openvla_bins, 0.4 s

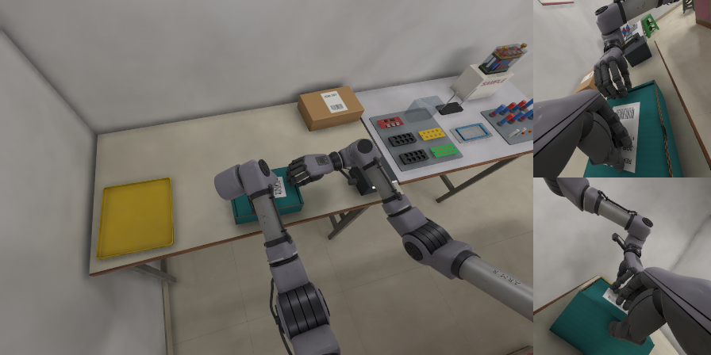R 98 20 835, -66 50 56, -70 -14 -70, 29, tips 16 24 125, 22 67 126, 5 67 125, -13 68 122, -33 68 109. L -6 49 810, -5 44 90, -74 58 -32, 4, tips -7 -17 123, 19 -30 116, 5 -41 120, -11 -47 122, -28 -48 109. Base. Camera 1634, 5 -48 -88

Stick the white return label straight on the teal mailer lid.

133 126 129 129 130 130 0 127 128 128 128 128 128 128 128 128 128 128 128 128 128 128 114 129 125 127 130 130 1 125 138 135 129 122 131 128 124 130 128 125 128 127 124 129 128 128 128
